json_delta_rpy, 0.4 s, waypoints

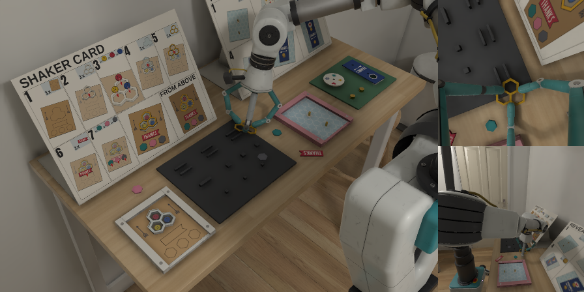R 536 -145 -14, 0 22 -97, 65 -74 -17, 32, tips 0 -21 167, 20 11 168, -20 11 167. Camera -87 468 808, 54 -46 -71, -65 -76 0

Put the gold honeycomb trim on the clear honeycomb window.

{"arm": {"position": {"x": -0.2, "y": -1.6, "z": 6.5}, "grip": 0.10, "thumb": {"thumb_x": 0.0, "thumb_y": 6.4, "thumb_z": -2.9}, "index": {"index_x": -7.7, "index_y": -4.7, "index_z": -4.1}, "middle": {"middle_x": 7.6, "middle_y": -4.8, "middle_z": -3.8}}}
